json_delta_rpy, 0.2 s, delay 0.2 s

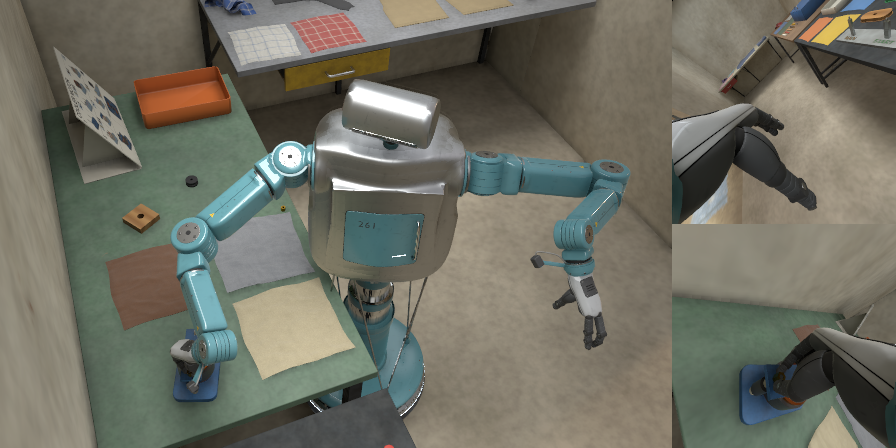R 469 -458 114, 0 0 -100, -58 -81 0, 0, tips 10 37 123, 17 60 124, 6 45 63. L 400 430 282, 0 0 -100, -88 -47 0, 96, tips 15 12 123, 21 -106 124, 4 -106 125. Base. Camera 1261 -132 1512, -68 1 -73, -3 100 3

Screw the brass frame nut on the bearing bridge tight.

{"right": {"position": {"x": -0.1, "y": 0.6, "z": 1.0}, "rotation": {"roll": 0.0, "pitch": -0.3, "yaw": -0.8}, "thumb": {"thumb_x": 1.6, "thumb_y": 0.9, "thumb_z": 0.8}, "index": {"index_x": 0.0, "index_y": -0.1, "index_z": 0.9}}}
